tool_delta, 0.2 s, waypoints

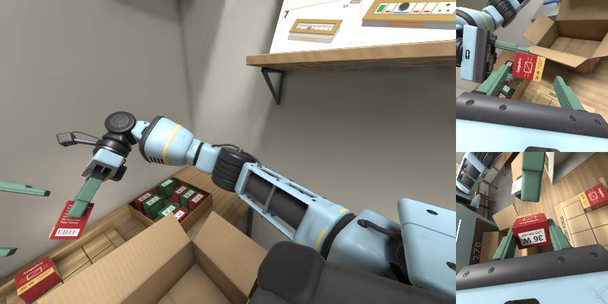R -308 241 224, -15 56 -82, -73 49 47, 53. L -361 224 188, 87 43 23, -10 61 -78, 84. Base. Camera 468, 0 44 90, 100 0 0

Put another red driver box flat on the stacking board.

R500500500500500500490 L501499506500500500500 B500500500
